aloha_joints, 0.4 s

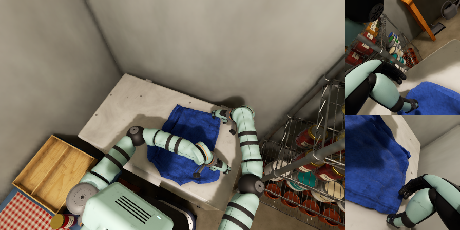R joints 85 32 -47 46 115 -82 -33, 690 -96 84, 13 -3 -99, 22 98 0, 44, tips 13 11 104, 18 68 105, 4 68 105. L joints 90 18 -65 92 90 -73 35, 432 -174 90, 0 0 -100, -23 97 0, 44, tips 13 -11 105, 18 -68 105, 4 -68 106. Torso joints 186. Base. Camera 217 -120 966, 40 27 -88, 42 -90 -8
[1.576, 0.307, -1.136, 1.601, 1.576, -1.273, 0.615, 0.55, 0.013, -0.011, 0.105, 0.018, -0.068, 0.105, 0.004, -0.068, 0.106, 1.482, 0.556, -0.815, 0.800, 2.006, -1.424, -0.585, 0.54, 0.013, 0.011, 0.104, 0.018, 0.068, 0.105, 0.004, 0.068, 0.105, 0.186, 0.000, 0.000, 0.000]

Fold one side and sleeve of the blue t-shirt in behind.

[1.540, 0.294, -1.154, 1.588, 1.534, -1.246, 0.597, 0.55, 0.013, -0.010, 0.105, 0.018, -0.068, 0.105, 0.004, -0.068, 0.106, 1.462, 0.536, -0.814, 0.779, 1.988, -1.398, -0.617, 0.55, 0.013, 0.011, 0.104, 0.018, 0.068, 0.105, 0.004, 0.068, 0.105, 0.186, 0.000, 0.000, 0.000]
